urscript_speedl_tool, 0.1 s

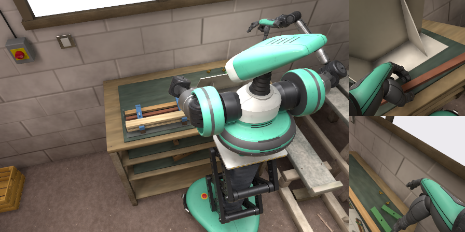R 437 790 1257, -30 95 8, -58 -25 78, 96, tips 15 -12 123, 24 105 124, 6 106 125, -10 40 66, -21 39 60. L 344 1113 962, 21 98 3, 14 0 -99, 31, tips 15 -24 124, 24 -70 125, 6 -70 125, -10 -41 66, -21 -39 60. Base. Camera 1141, -3 76 65, 100 4 0

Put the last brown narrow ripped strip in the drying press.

speedl(in_tool([0.000, 0.000, 0.000, 0.00, 0.00, 0.00]), a=5) # right
rq_move(0) # right
set_thumb([0.000, 0.000, 0.000]) # right
set_index([0.000, 0.000, 0.000]) # right
set_middle([0.000, 0.000, 0.000]) # right
set_ring([0.000, 0.000, 0.000]) # right
set_little([0.000, 0.000, 0.000]) # right
speedl(in_tool([0.003, -0.003, 0.000, 0.00, 0.00, 0.00]), a=5) # left
rq_move(175) # left
set_thumb([-0.002, -0.025, 0.001]) # left
set_index([0.000, 0.021, 0.000]) # left
set_middle([0.001, 0.027, -0.002]) # left
set_ring([0.000, 0.000, 0.000]) # left
set_little([0.000, 0.000, 0.000]) # left
set_base([0.000, 0.000, 0.00])
